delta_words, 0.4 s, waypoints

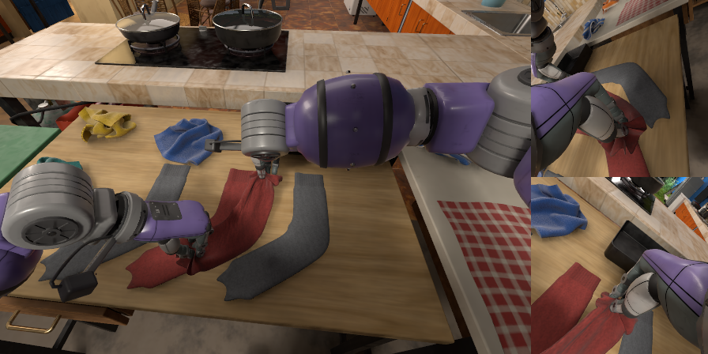R -7 397 369, 0 100 0, 8 0 100, 0, tips 15 38 125, 24 49 125, 4 48 126, -12 47 122. L -123 398 175, 0 100 0, -88 0 -47, 0, tips 13 -37 125, 19 -51 126, 3 -49 125, -12 -47 122. Base. Head 0 49. Camera 1305, 0 75 66, 100 0 0

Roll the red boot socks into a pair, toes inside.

R left 23 down 15 away 4 tipaway 0t502524491i496485493m501493496r500500500 L left 27 down 15 away 4 tipaway 0t504475490i501514494m501507497r500499500 B500500500 E500500
